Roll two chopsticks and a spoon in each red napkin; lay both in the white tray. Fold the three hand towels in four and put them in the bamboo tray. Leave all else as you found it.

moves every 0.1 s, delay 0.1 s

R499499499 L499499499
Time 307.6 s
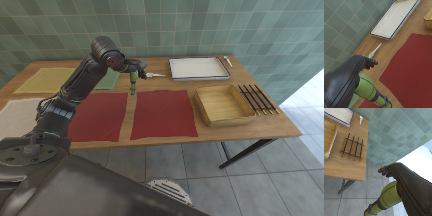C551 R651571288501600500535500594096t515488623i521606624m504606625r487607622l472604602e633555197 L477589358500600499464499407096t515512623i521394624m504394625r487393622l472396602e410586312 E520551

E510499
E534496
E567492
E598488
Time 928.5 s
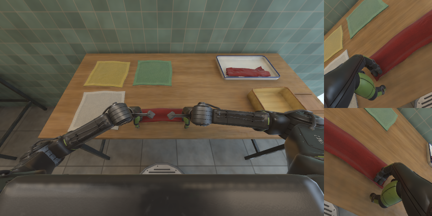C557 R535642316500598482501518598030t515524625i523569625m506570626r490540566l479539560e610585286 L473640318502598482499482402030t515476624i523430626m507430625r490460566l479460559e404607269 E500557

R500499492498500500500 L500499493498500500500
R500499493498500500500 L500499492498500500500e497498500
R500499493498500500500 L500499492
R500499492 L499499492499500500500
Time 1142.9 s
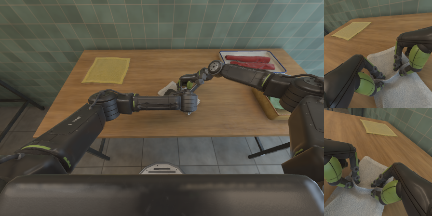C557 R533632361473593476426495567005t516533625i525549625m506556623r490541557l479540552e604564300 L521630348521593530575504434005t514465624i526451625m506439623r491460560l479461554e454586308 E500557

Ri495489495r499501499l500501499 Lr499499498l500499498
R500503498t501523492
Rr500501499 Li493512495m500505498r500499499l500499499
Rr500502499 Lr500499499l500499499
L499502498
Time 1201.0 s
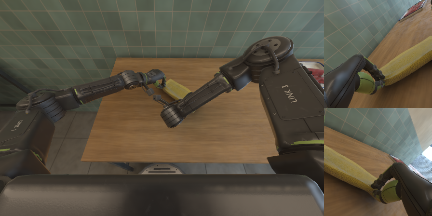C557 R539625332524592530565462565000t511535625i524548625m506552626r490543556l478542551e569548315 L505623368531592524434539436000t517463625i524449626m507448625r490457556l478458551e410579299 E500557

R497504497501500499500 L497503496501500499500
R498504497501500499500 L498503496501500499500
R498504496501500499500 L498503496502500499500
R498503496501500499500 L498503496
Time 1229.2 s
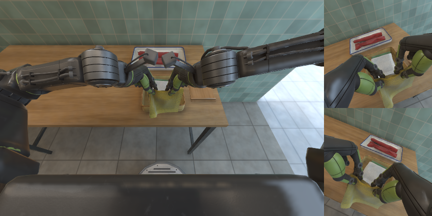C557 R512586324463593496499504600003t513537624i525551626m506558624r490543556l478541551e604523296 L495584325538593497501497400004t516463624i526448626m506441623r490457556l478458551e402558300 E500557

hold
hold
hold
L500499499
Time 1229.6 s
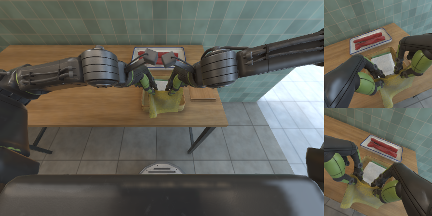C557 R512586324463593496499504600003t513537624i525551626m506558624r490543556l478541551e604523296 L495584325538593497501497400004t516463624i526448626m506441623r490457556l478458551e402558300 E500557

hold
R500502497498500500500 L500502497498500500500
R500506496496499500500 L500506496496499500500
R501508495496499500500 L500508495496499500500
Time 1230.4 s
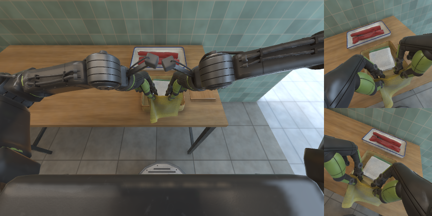C557 R512591321463592488498512599002t512537624i525551626m506558624r490543556l478541551e604526297 L495590322538592489502488401004t516463624i526448626m506441623r490457556l478458551e402561300 E500557

R500512494496500500500 L500511494496500500500
R501512495 L500511495
R501511497499500500500 L500511496499500500500
R500511500499500500500 L500511500
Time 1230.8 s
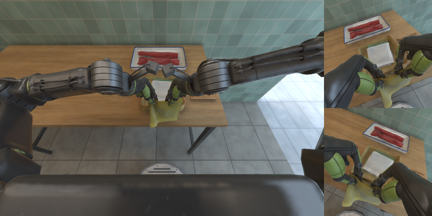C557 R512597319462591484498516599002t512537624i525551626m506558624r490543556l478541551e604529298 L495595320538591485502483401004t516463624i526448626m506441623r490457556l478458551e401564299 E500557

R500511505e498504503 L499511505
R500510509 L499510509
R500508511 L499508511
R501507512 L500507512
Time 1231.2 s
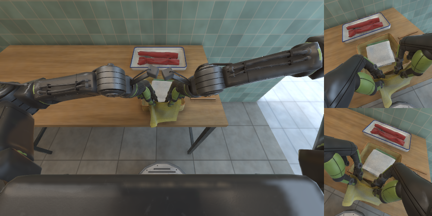C557 R512602322462591483498517598002t512537624i525551626m506558624r490543556l478541551e603531300 L495600323538591485502483401004t516463624i526448626m506441623r490457556l478458551e401567298 E500557

R501506511 L500506512
R501505511 L500505512
R500504512 L500504512
R500503513501500500500 L500504513501500500500
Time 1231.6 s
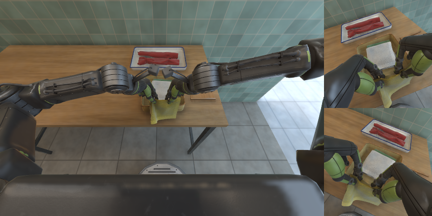C557 R512605328462591483498517598002t512537624i525551626m506558624r490543556l478541551e602534301 L495603329538591485502483402004t516463624i526448626m506441623r490457556l478458551e402569298 E500557

R500503514 L499504514
R501503514 L499503514
R501502513 L500503514501500500500e502498502
R501502513501501500500 L500502514
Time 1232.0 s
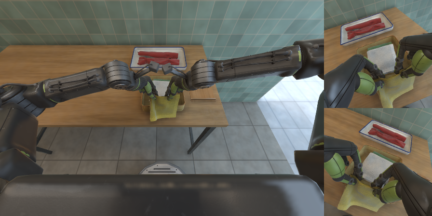C557 R512607334462591484498517599002t512537624i525551626m506558624r490543556l478541551e602536302 L495606336538591486502484401004t516463624i526448626m506441623r490457556l478458551e402569298 E500557

R500502514e495499503 L500501514
R500501513 L499501513501501500500
R501500513 L499501513
R500500512 L499501513
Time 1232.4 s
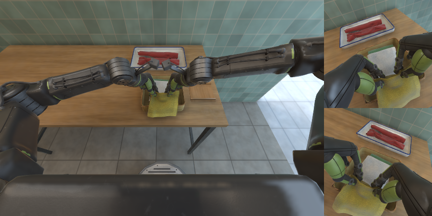C557 R512608340462591485499516599002t512537624i525551626m506558624r490543556l478541551e600536303 L495606341538591486501484401004t516463624i526448626m506441623r490457556l478458551e403569299 E500557

R501500512 L500500513
R501500511 L500500512
R500500510 L500500511
R500500510 L499500511
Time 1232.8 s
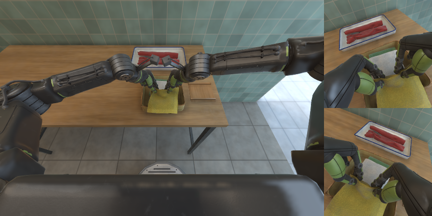C557 R512609346462591485499516599002t512537624i525551626m506558624r490543556l478541551e598537304 L495607348538591486501484401004t516463624i526448626m506441623r490457556l478458551e405569300 E500557

R501499510 L499499511
R501499510500501500500 L500499510
R500499509 L500499509
R500499505 L499499506
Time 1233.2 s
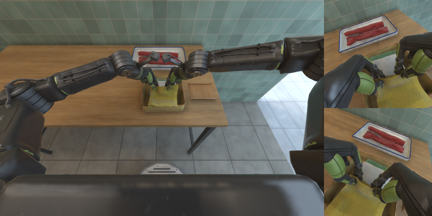C557 R512609351462591485499516599002t512537624i525551626m506558624r490543556l478541551e597537304 L495608352538591486501484401004t516463624i526448626m506441623r490457556l478458551e406569301 E500557

hold
hold
hold
hold
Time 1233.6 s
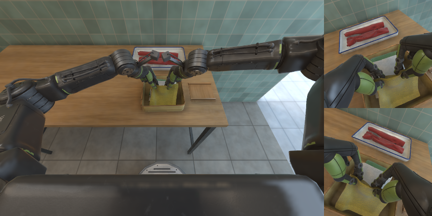C557 R512609352462591485499516599002t512537624i525551626m506558624r490543556l478541551e597537305 L495607353538591486501484401004t516463624i526448626m506441623r490457556l478458551e407569301 E500557

L500499499
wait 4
R501500501e497497501 L499500501500501501500
R501500503 L499501503
R500500505 L499501505
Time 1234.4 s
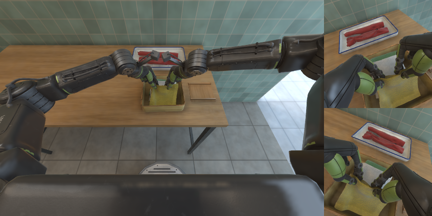C557 R512610352462591485499516599002t512537624i525551626m506558624r490543556l478541551e597537305 L495608354538592486500484401004t516463624i526448626m506441623r490457556l478458551e407569302 E500557

R500501505 L499501505
R501501504 L499501504
R501501504 L499502504
R501501504499500499500 L499502504
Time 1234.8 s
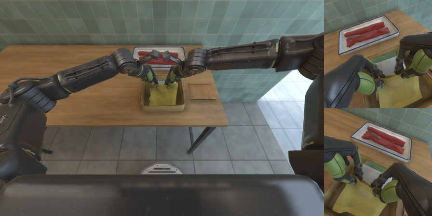C557 R512611354462591485500516599002t512537624i525551626m506558624r490543556l478541551e596537305 L495609356538592485500484401004t516463624i526448626m506441623r490457556l478458551e408569302 E500557

R501501504 L499502504499501500500
R501501504 L499502504
R501502504500501500500 L499502504
R501502504 L499502504
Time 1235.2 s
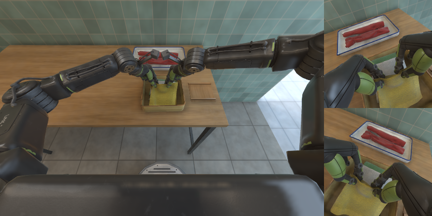C557 R512612357463591485500517599002t512537624i525551626m506558624r490543556l478541551e594538306 L495610358538591484499483401004t516463624i526448626m506441623r490457556l478458551e409570302 E500557

R501502504499500500500 L499502504
R501502504499500500500 L499502504
R501502504 L499503504499500501500
R501502504 L499503504
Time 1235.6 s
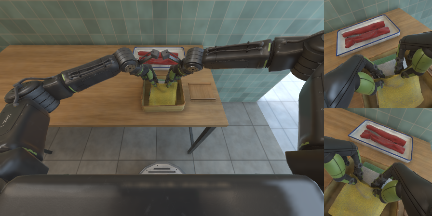C557 R512613359462591484500518598002t512537624i525551626m506558624r490543556l478541551e593539307 L495612361537591484499483402004t516463624i526448626m506441623r490457556l478458551e410570303 E500557

R501502503499500500500 L499503504499501500500
R501502503 L499503504
R500502503499501500500 L499503504
R500502503 L499503503e503499502
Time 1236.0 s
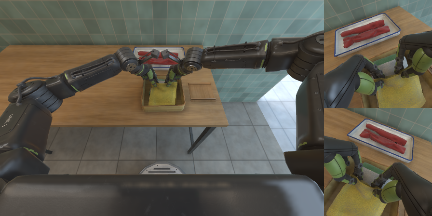C557 R512615360462591483500519598002t512537624i525551626m506558624r490543556l478541551e592540307 L495613362537591482498481402004t516463624i526448626m506441623r490457556l478458551e411571303 E500557

R501503503 L499503503499500500500e503499502
R501503503499500500500 L499503504e503499502
R501503503 L499503504499500500500
R501502503 L499502502
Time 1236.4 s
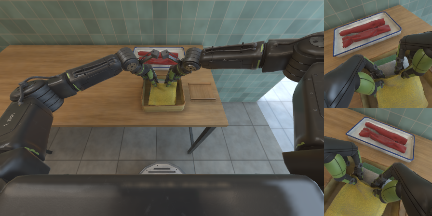C557 R512616362462591482501520598002t512537624i525551626m506558624r490543556l478541551e591541308 L495615364538591481498480402004t516463624i526448626m506441623r490457556l478458551e412571304 E500557

hold
L499500500500500501500
hold
L500499499
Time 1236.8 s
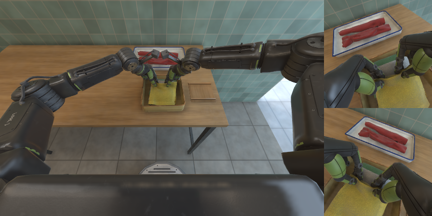C557 R512617363462591482501520598002t512537624i525551626m506558624r490543556l478541551e590542308 L495615365537591481499480402004t516463624i526448626m506441623r490457556l478458551e413571304 E500557

hold
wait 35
R501498500t504519493i496490496m500495498r500500501l500500501 L499499500t501483493i496509496m500502499r500500501l500500501
Rt503506498i498502500m500502500r500499502l501498502 L499498501501500500500t500495498i498498499m500496501r500501502l501502502
R501498500t503491500i501514500m500511501r500499505l501498505 Lt500510500i500485500m501490502r500501505l501501504
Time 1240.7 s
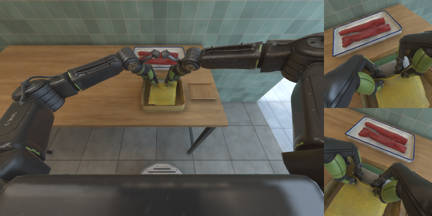C557 R512617363462591482501520598003t512537624i525552626m506558624r490543556l478541551e590542308 L495615365537591481499480402004t515463624i525447626m506440623r490457557l478458551e413571304 E500557

R501498500501500500500t503486500i500519500m500513501r500498505l501498507 L499498499502500500500t500515500i499484499m501489502r500502505l500502504
R501497499502500500500t502485500i499519498m500511501 Lt500516501i499484499l500501503
R500497498502500500500t500491500i499510498m500504500r500500502 L501497498501500500500t500509501i499492500r500500502
Rt500497500i499502499r500500502l500500502 L500497498501500500500t500502500i499498500r500500502l500500502
